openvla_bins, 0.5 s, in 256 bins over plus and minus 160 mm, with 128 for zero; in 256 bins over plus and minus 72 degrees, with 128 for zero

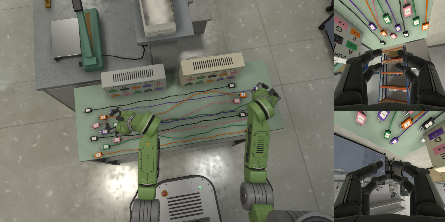R 434 -81 1038, 44 -31 84, -76 -63 16, 18, tips 18 -20 144, 18 14 143, -18 14 143, -18 -14 143. L -225 44 1005, -65 -1 76, -30 92 -25, 32, tips 18 25 146, 18 -23 146, -18 -23 146, -18 23 146. Base. Camera 2014, 0 -25 -97

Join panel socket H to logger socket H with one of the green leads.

145 115 154 132 139 152 73 128 128 128 128 128 128 128 128 128 128 128 128 118 122 152 129 115 98 72 128 128 128 128 128 128 128 128 128 128 128 128 128 128 128
